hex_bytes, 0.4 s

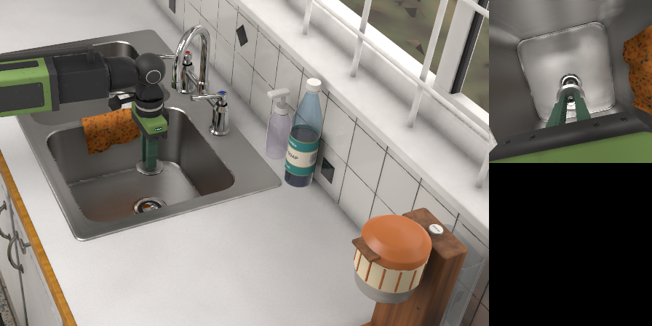R -136 1121 1429, 0 100 0, -47 0 88, 19. Camera 1283, 5 61 79, 100 -9 0

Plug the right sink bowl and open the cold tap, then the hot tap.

803801A00800800800FFF
